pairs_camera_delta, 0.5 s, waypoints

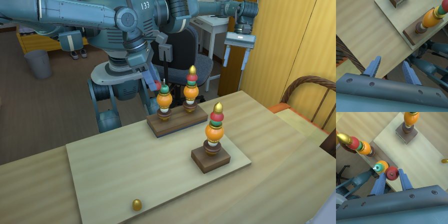R -45 -92 745, 35 76 55, -9 61 -79, 36. L 266 -187 940, -17 95 26, -91 -25 32, 60. Base. Camera 1404, 0 -79 -62

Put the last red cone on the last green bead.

R: position x=-1 y=-39 z=+26 rotation rx=+0.2 ry=-0.1 rz=+0.0 grip=-10 | L: position x=+0 y=+0 z=+0
